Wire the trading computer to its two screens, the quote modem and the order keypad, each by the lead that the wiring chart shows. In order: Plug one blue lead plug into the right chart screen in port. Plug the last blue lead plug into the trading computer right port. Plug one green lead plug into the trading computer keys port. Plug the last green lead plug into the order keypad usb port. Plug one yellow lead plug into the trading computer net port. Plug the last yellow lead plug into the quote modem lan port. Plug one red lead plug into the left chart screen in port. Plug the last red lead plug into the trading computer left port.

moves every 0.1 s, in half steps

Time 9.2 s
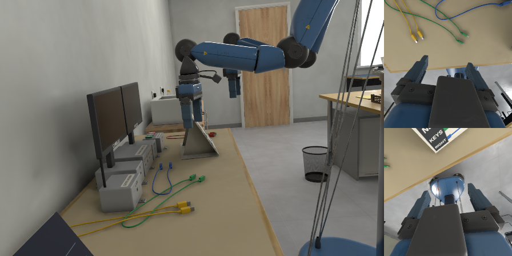C511 R543540588500600500532500595094e620504587 L495550497499600500532500595094e574500489

hold
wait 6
B502499501
B506497503
B510495506
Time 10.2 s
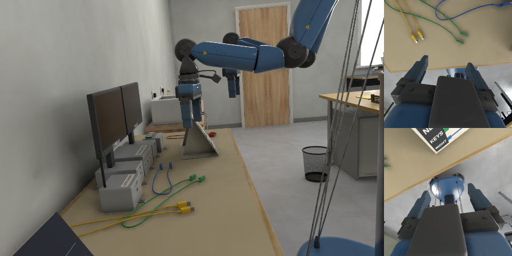C511 R542540588500600500532500595094e619504588 L494550497499600500532500595094e573500489

B514493508
B518492510
B521491512
B524489514
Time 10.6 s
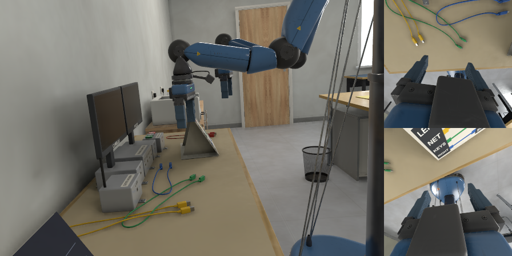C511 R533540591500600500528500596094e611504592 L488550498499600500529500596094e569500493

B527487516
B529486517
B531486518
B533485519
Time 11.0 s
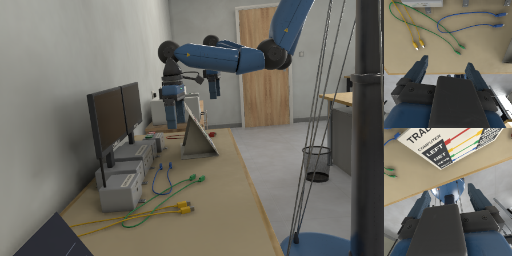C511 R520540595500600500523500597094e598504600 L480550500499600500523500597094e561500498

B534485520
B535484520
B536484520
B536484521
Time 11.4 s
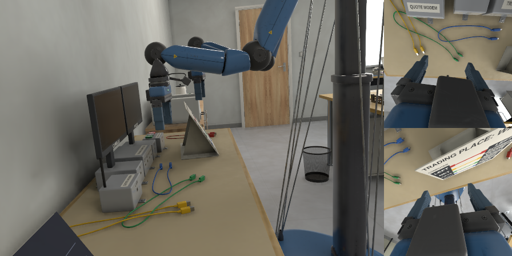C511 R503540598500600500517500599094e581504608 L469550500499600500517500598094e550500504

B535484521
B534484520
B533485519
B532486518
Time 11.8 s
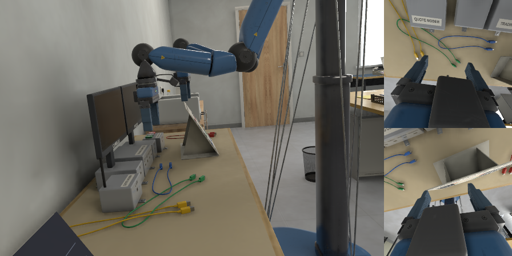C511 R487540600500600500511500599094e564504614 L459550501499600500511500599094e540500509

B530486517
B527487516
B524489514
B521491512
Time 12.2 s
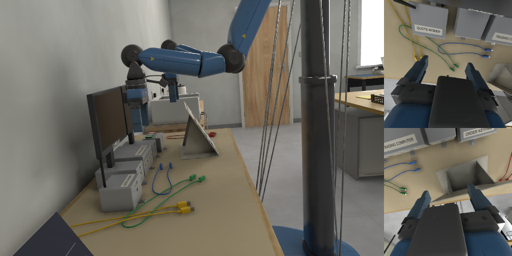C511 R474541601500600500507500600094e550504619 L451550500500600500507500600094e531500513

B517492510
B514493508
B511495506
B507497504
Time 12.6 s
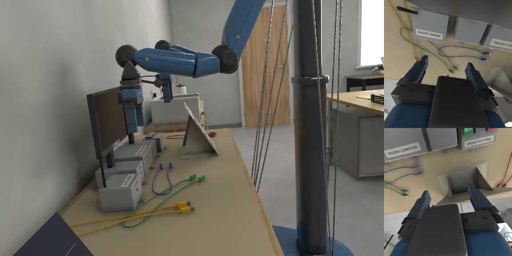C511 R468540601500600500504500600094e542504621 L447550500500600500504500600094e526500514

hold
hold
hold
R502500498 L502502498
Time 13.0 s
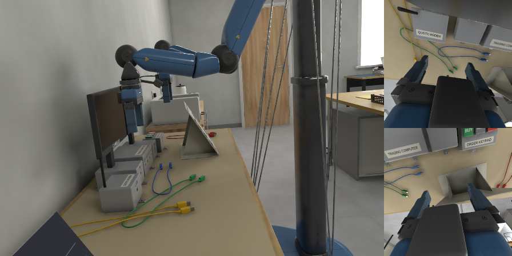C511 R468540601500600500504500600094e542504622 L447550500499600500504500600094e526500515

R500512500e500514500 L500512500e500514500
R498530502e500530500 L498528502e500530500
R500544502e502540500 L500542502e500540500
R500552500e504542501 L500552500e502542500
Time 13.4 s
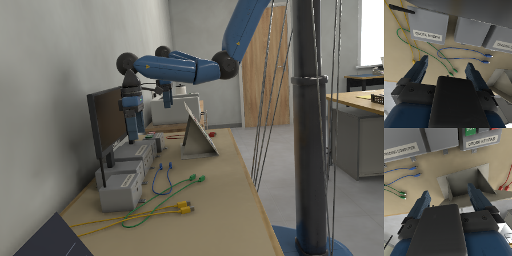C511 R468548601500600500504500600094e542510622 L447558500500600500504500600094e526505515

R500548500e502542500 L500550500e500542500
R502540500e500542500 L502540500e500542500
R502538500e500542500 L502536500e500542500
R500540500e500542500 L500540500e500542500
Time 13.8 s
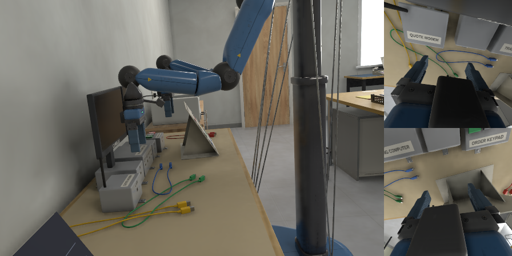C511 R468558601500600500504500600094e542519622 L447567500499600500504500600094e526514515

R500540500e498542500 L500540500e500542500
R500538500e498542500 L500538500e500542500
R500528500e496540499 L500530500e500540500
R500514500e496524499 L500516500e498526500
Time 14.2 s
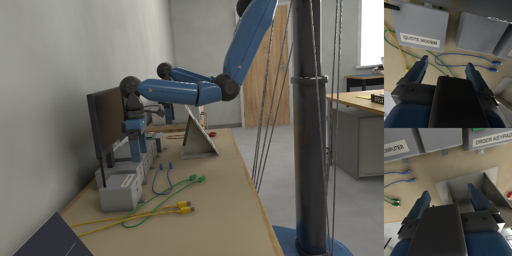C511 R468565601500600500504500600094e542528622 L447575500500600500504500600094e526523515

hold
hold
hold
hold
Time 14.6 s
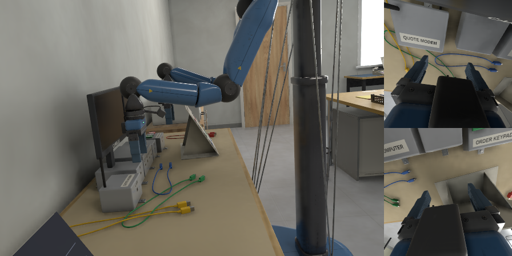C511 R468565601500600500504500600094e542529622 L447575500499600500504500600094e526524515

L506504513500510500460
L510506532500522500460
L517510558500536500460
L523516580500550500500
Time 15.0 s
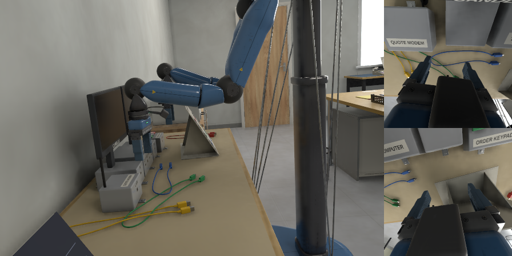C511 R468565601500600500504500600094e542529622 L450577509500600500525500597073e528526517

L527520593500560500460
L528520599500564500461
L530520599502566500500
L530522599502566498500
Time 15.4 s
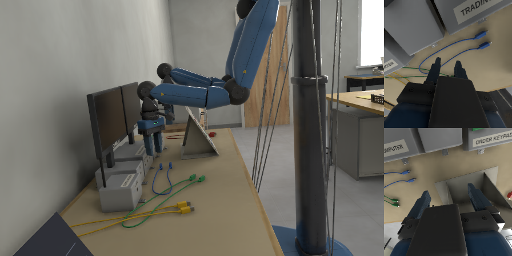C511 R468565601500600500504500600094e542529622 L456581531499600500568500574029e535529524

L529522601500566498500
L528520601500566500500
L528522597502564500500
L527526593502558500500
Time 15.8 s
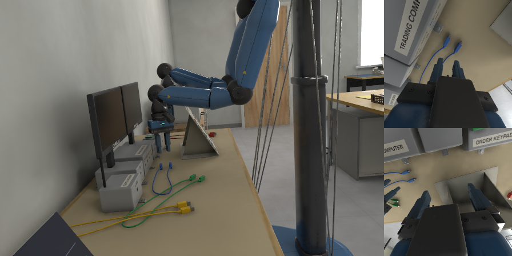C511 R468565601500600500504500600094e542529622 L463586553500600500595500532027e539530529

L522532576500548500500
L517536552500534500500
L507534528502520500500
R500500498 L502528511
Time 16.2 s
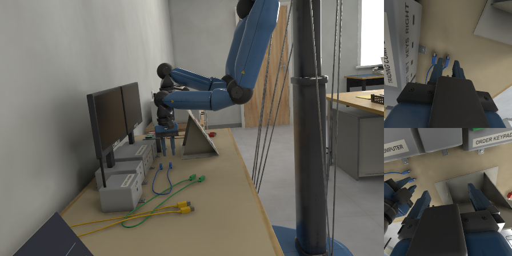C511 R468565601500600500504500600094e542529622 L466594563500600500599500510027e540530533

L502514502
L502504500
hold
hold
L500510500
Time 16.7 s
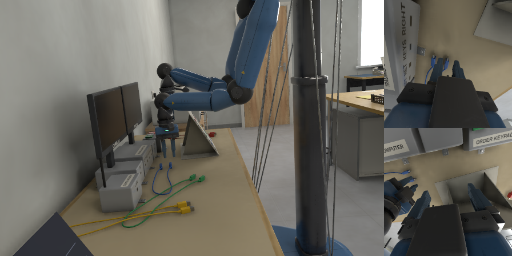C511 R468565601500600500504500600094e542529622 L466595563500600500599500511027e540530533

L500524500500502500500
L500536500
L498540498500502498500
L500532498
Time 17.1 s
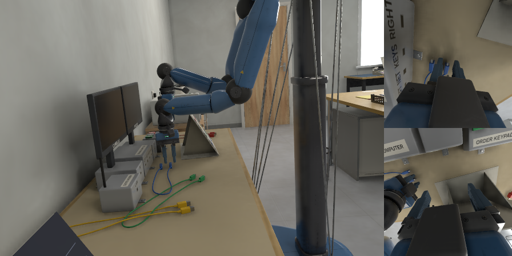C511 R468565601500600500504500600094e542529622 L466602563500600500600500509027e539529533

L500518500500502500500
L500508502
hold
hold
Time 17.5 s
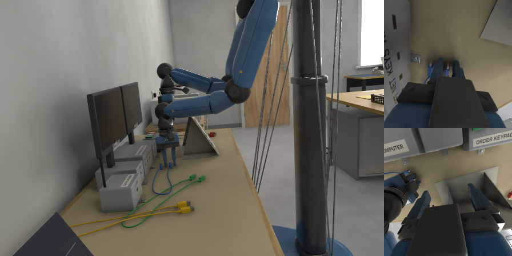C511 R468565601500600500504500600094e542529622 L466605563500600500600500508027e538529534

L500498500500500500473
hold
hold
hold
hold
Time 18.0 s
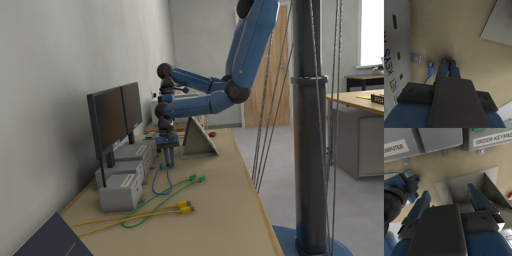C511 R468565601500600500504500600094e542529622 L466605563501600500600499508010e538529534

hold
hold
hold
L500486500
L500470500
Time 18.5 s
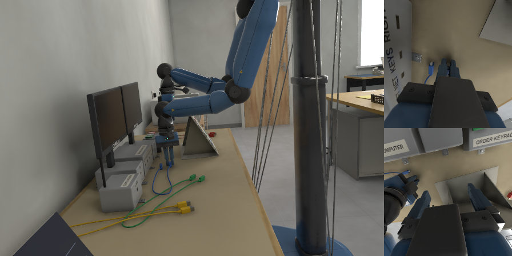C511 R468565601500600500504500600094e542529622 L466603563500600500600500508010e538529533

L502450498500496498500
L503438496501492494500
L503442493503482486500
L504454491504470478500
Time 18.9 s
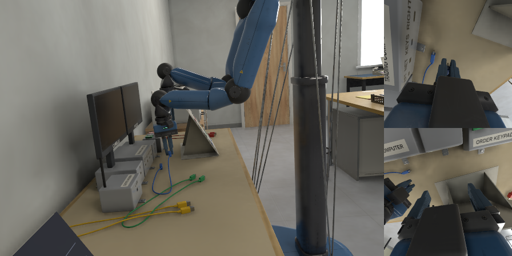C511 R468565601500600500504500600094e542529622 L466591562507600502598493519010e538529533

L502470488508458471500
R500500500500500500460 L505482487511450463500
R500500498500500500460 L504486489517448463500
R500500492498500500460 L502484488521446467500
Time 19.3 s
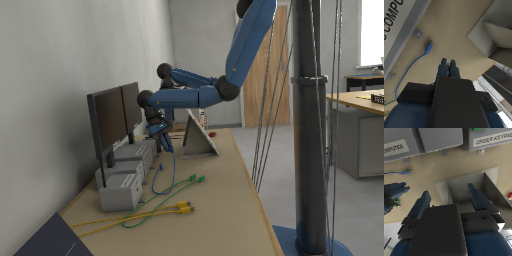C511 R468565601500600500504500600093e542529622 L467587559529594519579465550010e529526531

R502500470488500498500 L500484490522446470500
R505500444478500496460 L500484490526446470500
R507502412469500494473 L498482491530446473500
R507504387461498492500 L496482491533446478500
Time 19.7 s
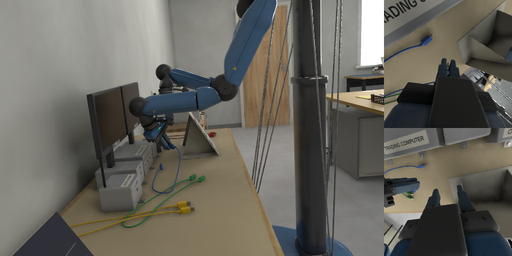C511 R469566586504598481504518598044e540529620 L466583557533579551544439566010e525525525

R510504376457496492500 L494484491534446482500
R510504376455498491500 L491482492536448484500
R510508396463498493500 L489482492537450489500
R507512422472498497500 L489484492534454494500
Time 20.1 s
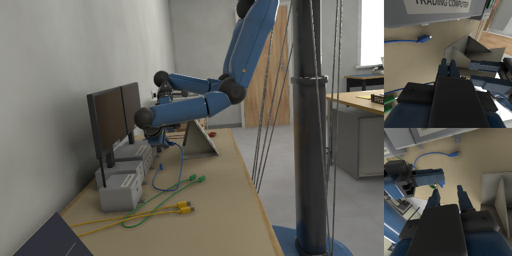C511 R470568561510589455504545589044e538527617 L464579555515559580511419558010e532527518

R505512452484498499500 L491488492525464497500
R502510478 L495492495516478499500
R501504494498500500500 L498496500508490500500
hold
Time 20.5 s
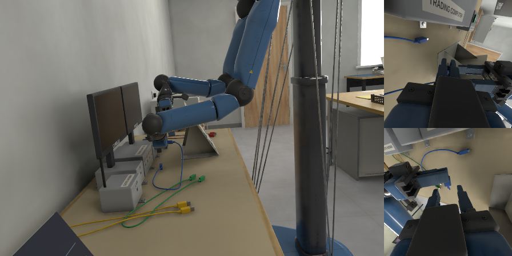C511 R471569557510586450504550587044e538527616 L463578554504550587502413549010e537529517

L500500500
hold
R500502498
R501512494
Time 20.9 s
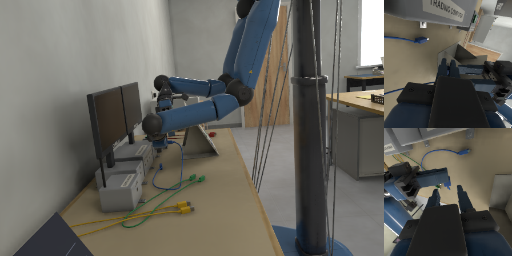C511 R471570556510586450504550587044e538527616 L463578554504550587502413550010e537529517

R502522488
R503532482
R504538478
R503532482
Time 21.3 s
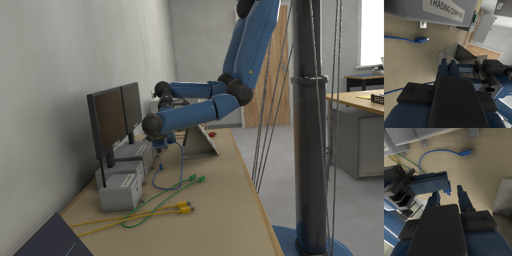C511 R471577552510586450504550587044e538527615 L463578554504550587502413550010e537529517

R502520488
R501510494
hold
hold
R502500500500500500460
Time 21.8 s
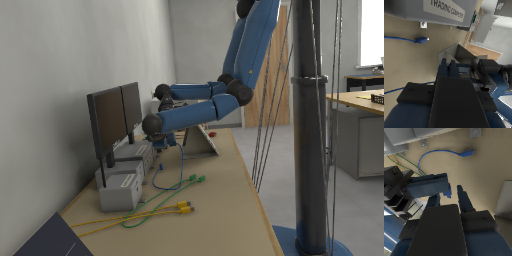C511 R471579551510586450503550587044e538527614 L463578554504550587502413550010e537529517

R502500500500500500460
R502502500500500500460
R502502500500500500461
hold
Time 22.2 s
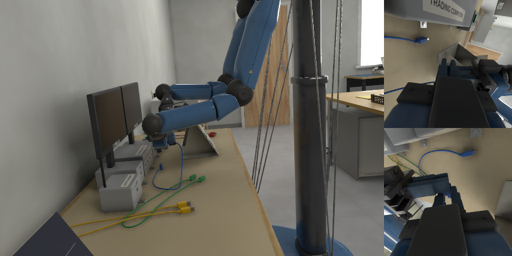C511 R471579551510586449503550586019e538527615 L463578554504550587502413550010e537529517

hold
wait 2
L500498500500498500516
hold
hold
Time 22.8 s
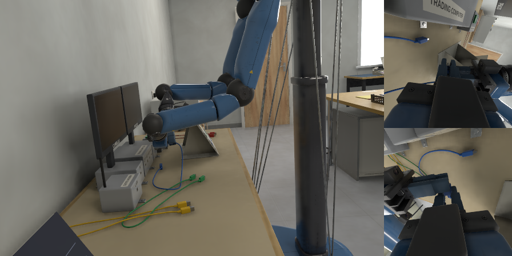C511 R472579551510586449503551586019e538527615 L463578554503550586502413550010e538529517

hold
hold
hold
hold
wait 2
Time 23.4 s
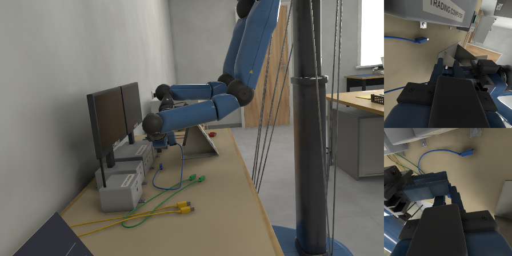C511 R472579551510586450503550586019e538527615 L463578554503550587502413550026e538529517

hold
L501498496
L500492488
R497502506502500498500 L501486476498504500500
R493506517509500498500 L499480465494508501500
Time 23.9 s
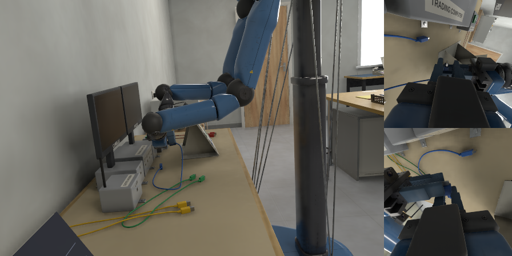C511 R472579552510586450503550587019e538527615 L463576551504550586502414550026e537529516

R480516541519500497500 L498484467487518502500
R463528574532500494500 L502494480477534502500
R456534600540498491500 L502508500468546506500
R455536618548498495500 L497518516463554511500
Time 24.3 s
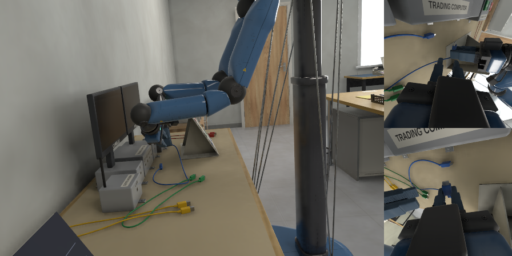C511 R465584566515594469504530595019e531523614 L463575547520564574518423561026e529526516

R463536619547500499500 L496522522462556515500
R471532610538500503500 L495522524462558519500
R480528594527500507500 L496522522465558526500
R488524575515500507500 L492520521468556529500
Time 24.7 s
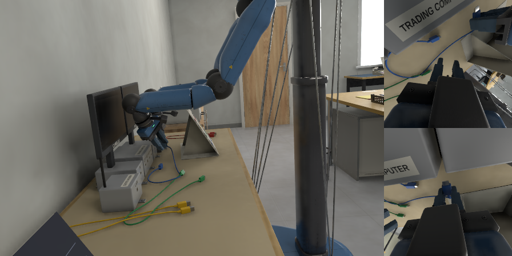C511 R458592590514599496504503600019e526521616 L462581552535585540556447564026e521522524

R495522560 L490520522472556531500
R496522550502500502500 L485520524475556534500
R497518538 L483520523479556537500
R497512526 L483520525485556538500
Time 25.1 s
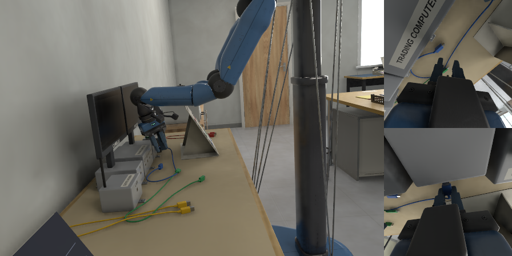C511 R457596601512599499504501600019e527522619 L459585557522597510589476540026e524523532

R499506514 L485526524489550535500
L486534518492538529500
L491536513496524520500
R500498500 L497534507498512510500
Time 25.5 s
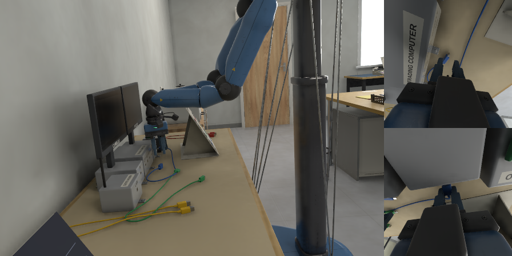C511 R457597603512599499504501600019e527522620 L456592561502600500599498512026e530526535

L498524502
hold
L500500500502500500500
hold
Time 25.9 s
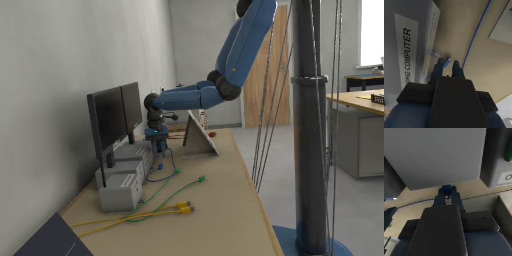C511 R457597603512599499504501600019e527522620 L456595562500600500599500510026e530526535

hold
R494498499502500500500
R486498499
R484498499
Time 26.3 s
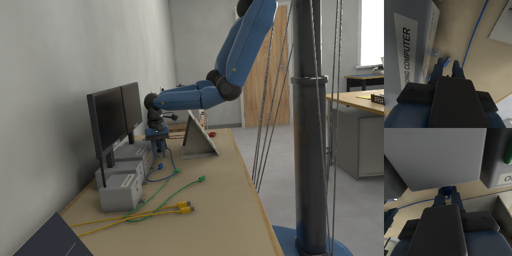C511 R456597603512599500504500600019e525521620 L456595562500600500599500510026e530526535

R485500501
R487500502
R488498500
R485498501
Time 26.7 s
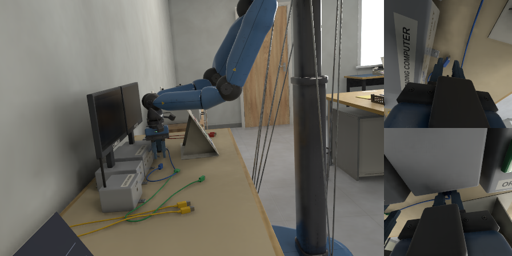C511 R454597603512599500504500600019e522519619 L456595562500600500599500510026e530526535

R482500501
R477500502
R475500501502500502500
R473500501
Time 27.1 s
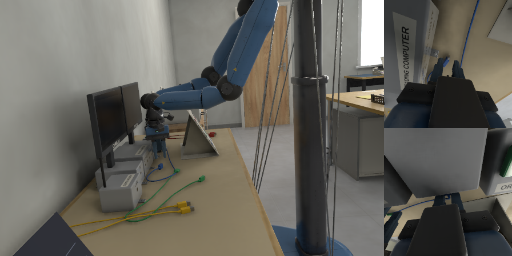C511 R452597603513599500504499600019e519517619 L456595562500600500599500510026e530526535

R473500501
R471500501
R473500501 L494504501
R485500501
